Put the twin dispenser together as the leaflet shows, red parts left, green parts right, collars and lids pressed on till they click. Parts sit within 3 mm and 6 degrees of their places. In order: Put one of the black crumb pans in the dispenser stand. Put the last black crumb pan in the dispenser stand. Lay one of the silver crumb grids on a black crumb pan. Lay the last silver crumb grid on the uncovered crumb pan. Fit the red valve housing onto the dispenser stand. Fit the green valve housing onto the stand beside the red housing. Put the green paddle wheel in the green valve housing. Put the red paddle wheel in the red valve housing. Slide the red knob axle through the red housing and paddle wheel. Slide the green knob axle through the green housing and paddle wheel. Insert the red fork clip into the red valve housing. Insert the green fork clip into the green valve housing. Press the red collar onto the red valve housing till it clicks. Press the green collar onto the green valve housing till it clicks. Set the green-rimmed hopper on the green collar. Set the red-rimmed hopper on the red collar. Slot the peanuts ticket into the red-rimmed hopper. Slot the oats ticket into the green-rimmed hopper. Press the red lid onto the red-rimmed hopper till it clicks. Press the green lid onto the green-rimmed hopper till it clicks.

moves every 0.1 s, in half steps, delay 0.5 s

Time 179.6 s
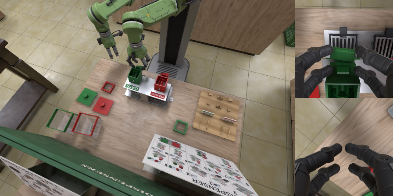C566 R443666399501600499542499409003t518490647i518510647m482515647r482485647e484605465 L485656369501600500593499464033t518524647i518476647m482475647r482524646e546589417

L613502497498502501500
L618510491498502499500
L619516487498502499500
L618522483
L615530480
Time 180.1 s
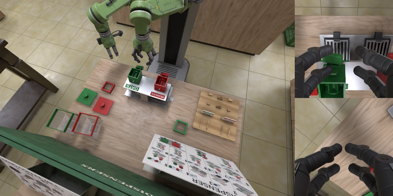C566 R443666399501600499542499409003t518490647i518510647m482515647r482485647e484605465 L495649373500600498593499463033t518524647i518476647m482475647r482524646e553591422

L609538473
L603546466
Re499498498 L596552458502500499500e523528494
L590558451504502499500
L585560446
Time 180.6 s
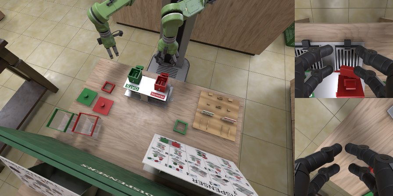C566 R443666399501600499542499409003t518490647i518510647m482515647r482485647e484605465 L524653370499600496593500462033t518524647i518476647m482475647r482524646e572598431

L582558443501500498500
L580558442
L578554442499502498500
L564544454
L547530467
